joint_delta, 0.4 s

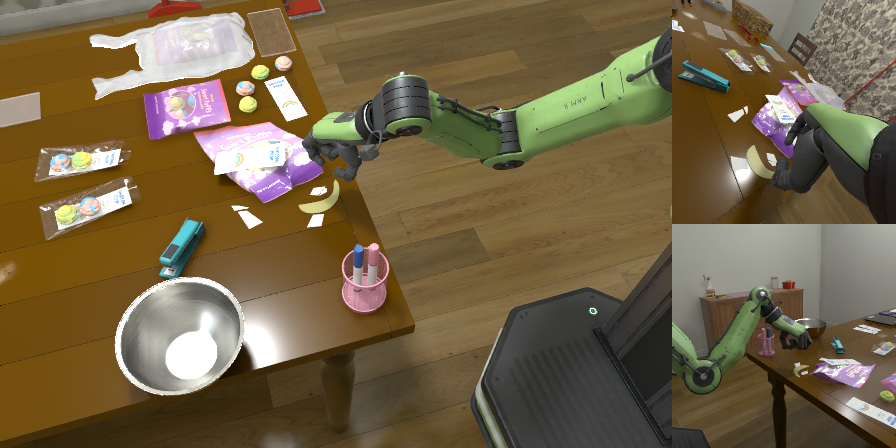R joints 23 28 115 -108 52, 524 -359 81, 11 2 -99, 59 -81 5, 11, tips 17 28 106, 18 65 108, 6 43 74, -10 40 66. Torso joints 504. Camera 694 285 844, -16 -57 -81, -96 28 -1

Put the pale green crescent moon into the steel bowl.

R506501502493497501t500499500i500500500m500500500r500500500 T458
